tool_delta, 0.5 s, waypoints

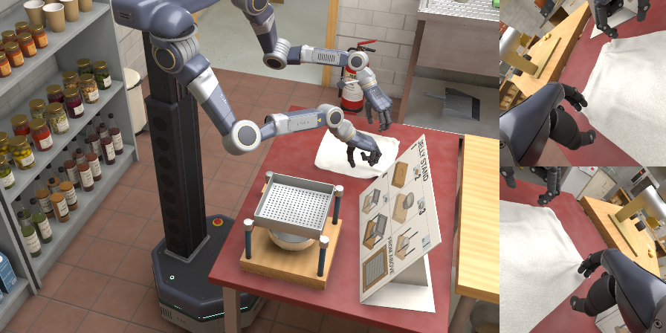R 365 1149 1395, 8 99 -7, 99 -7 15, 44, tips 15 17 124, 24 77 125, 7 77 125, -10 41 66, -21 39 60. L 450 1149 1611, 13 99 0, -54 7 84, 45, tips 15 -17 124, 23 -77 125, 6 -76 125, -10 -41 66, -21 -39 60. Base. Camera 1205, 0 64 77, 100 0 0

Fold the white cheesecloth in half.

R521470503510506545501t500499500i500500500r500500500l500500500 L516527496491507450501t500500500i500499500r500500500l500500499 B500500500
